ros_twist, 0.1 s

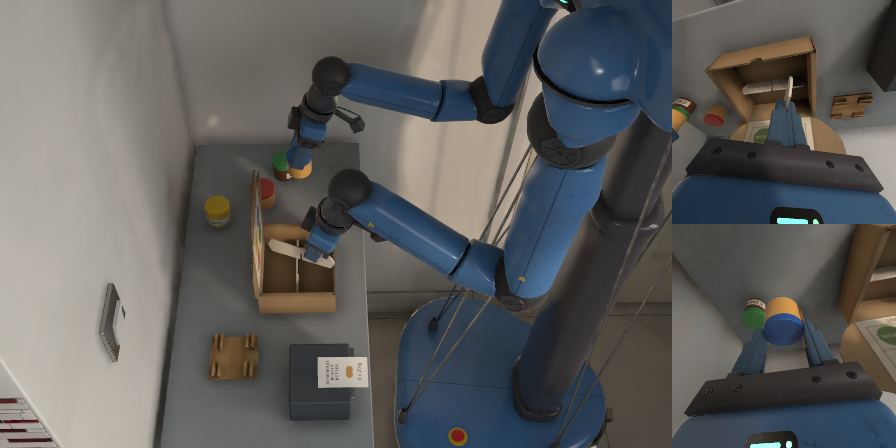R 499 -166 139, 32 4 -95, -11 99 0, 51. L 439 88 139, 30 -8 -95, 27 96 1, 2. Base. Camera 317 959 1370, 5 -61 -79, -100 -9 0

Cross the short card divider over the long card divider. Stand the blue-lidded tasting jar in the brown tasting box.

right_twist: {linear: {x: 0.000, y: 0.000, z: 0.000}, angular: {x: 0.00, y: 0.00, z: 0.00}}
right_gripper: {position: 0.043}
left_twist: {linear: {x: 0.024, y: -0.115, z: -0.055}, angular: {x: -0.05, y: -0.04, z: 1.02}}
left_gripper: {position: 0.000}
cmd_vel: {linear: {x: 0.000, y: 0.000}, angular: {z: 0.00}}
